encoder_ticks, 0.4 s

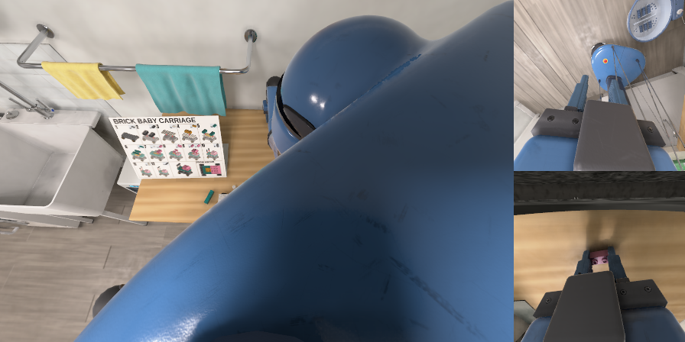R joints 52 30 57 0 -87 -6, 406 -636 17, 0 0 -100, -72 -69 0, 31. L joints 6 -26 135 0 -109 -6, 265 234 91, 0 0 -100, 0 -100 0, 40. Torso joints 831. Base. Head -53 66. Camera 66 -48 825, 24 -33 -91, -80 -60 0
2643,2394,2694,2050,1058,1976,31,2112,1750,3588,2048,806,1985,40,831,0,0,2048,1441,2798

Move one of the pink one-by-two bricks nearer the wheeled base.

2606,2323,2883,2048,939,1983,0,2114,1751,3587,2048,806,1983,40,831,0,0,2048,1442,2798
